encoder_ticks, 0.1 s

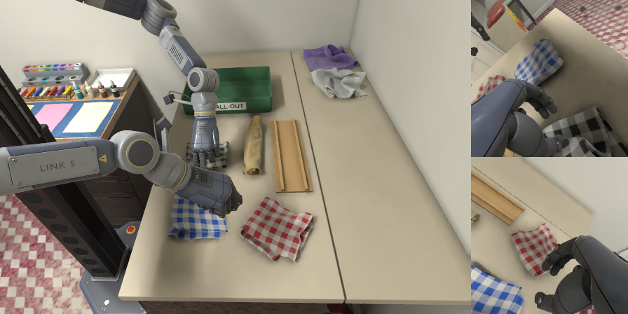R joints 65 75 -114 96 45 -38 53, 512 -251 127, -1 10 -99, 100 6 -1, 32, tips 15 23 125, 24 70 126, 6 70 125, -10 41 66, -22 40 59. L joints 24 55 -100 68 91 -43 -56, 443 -22 30, 0 1 -100, 1 100 1, 32, tips 15 -23 124, 24 -70 125, 6 -70 126, -10 -40 66, -22 -39 60. Torso joints 808. Base. Camera 602 -631 641, -8 71 -70, 100 4 -7
2785,2904,754,3143,2562,1618,2652,32,15,23,125,24,70,126,6,70,125,-10,41,66,-22,40,59,2323,2672,908,2825,3079,1554,1415,32,15,-23,124,24,-70,125,6,-70,126,-10,-40,66,-22,-39,60,808,0,0,2048

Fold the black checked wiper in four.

2785,2904,754,3143,2562,1618,2652,32,15,22,124,24,70,126,6,71,126,-10,41,66,-21,40,59,2322,2667,909,2817,3080,1555,1407,32,15,-23,124,23,-70,125,6,-70,126,-10,-40,66,-21,-39,60,808,0,0,2048
